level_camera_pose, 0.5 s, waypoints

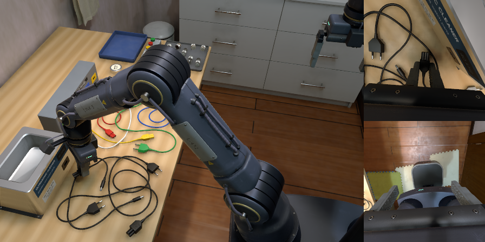R 395 488 663, 0 100 0, 99 0 -16, 110. L -284 778 545, -11 99 -9, -61 0 79, 19. Camera 1712, 0 73 69, 100 0 0
R599622416500600500599500484110 L429695386489599491439500579019

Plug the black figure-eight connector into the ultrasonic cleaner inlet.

L428695387487599496471500596000
